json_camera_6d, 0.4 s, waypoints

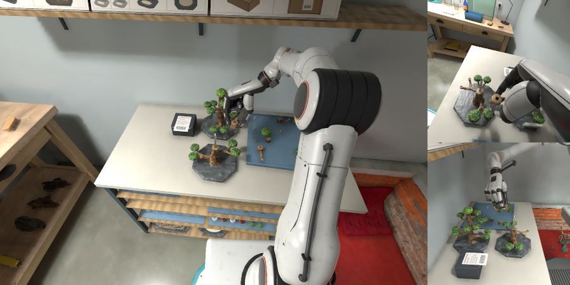R 88 -85 802, -11 85 52, -93 -28 25, 12, tips 21 42 176, 22 88 178, 10 64 89, -15 61 80, -31 59 72. Base. Camera 786, 0 -65 -76
{"arm": {"position": [0.088, -0.085, 0.802], "rotation": [-0.352, 0.450, -0.821, -0.929, -0.275, 0.248], "gripper": 0.012, "thumb": [0.021, 0.042, 0.176], "index": [0.022, 0.088, 0.178], "middle": [0.010, 0.064, 0.089], "ring": [-0.015, 0.061, 0.080], "little": [-0.031, 0.059, 0.072]}, "base": [0.000, 0.000, 0.000]}

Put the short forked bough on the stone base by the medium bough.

{"arm": {"position": [0.005, -0.080, 0.760], "rotation": [-0.050, 0.497, -0.866, -0.999, -0.037, 0.037], "gripper": 0.000, "thumb": [0.022, 0.054, 0.174], "index": [0.024, 0.076, 0.174], "middle": [0.010, 0.063, 0.089], "ring": [-0.015, 0.061, 0.080], "little": [-0.030, 0.059, 0.073]}, "base": [0.000, 0.000, 0.000]}
